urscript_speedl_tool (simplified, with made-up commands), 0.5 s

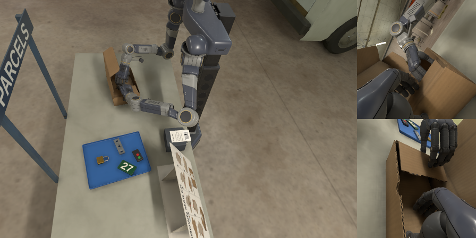R -210 1100 1062, 0 100 0, -24 0 -97, 44, tips 15 17 124, 21 76 125, 4 76 125, -13 77 122, -27 79 109. L -194 1041 912, -45 83 31, 18 43 -89, 49, tips 15 -15 124, 20 -81 126, 4 -78 125, -12 -79 122, -28 -81 109. Base. Camera 1117, 12 80 58, 99 -15 0

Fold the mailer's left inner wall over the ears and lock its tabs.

right: speedl(in_tool([0.000, 0.000, 0.000, 0.00, 0.00, 0.00]), a=5)
right: rq_move(129)
right: set_thumb([0.000, 0.000, 0.000])
right: set_index([0.000, 0.000, 0.000])
right: set_middle([0.000, 0.000, 0.000])
right: set_ring([0.000, 0.000, 0.000])
right: set_little([0.000, 0.000, 0.000])
left: speedl(in_tool([0.012, 0.017, 0.047, -0.53, -0.20, 0.08]), a=5)
left: rq_move(144)
left: set_thumb([0.001, -0.007, 0.000])
left: set_index([0.000, 0.000, 0.000])
left: set_middle([0.000, 0.009, 0.001])
left: set_ring([0.000, 0.015, 0.000])
left: set_little([0.000, 0.014, 0.000])
set_base([0.000, 0.000, 0.000])
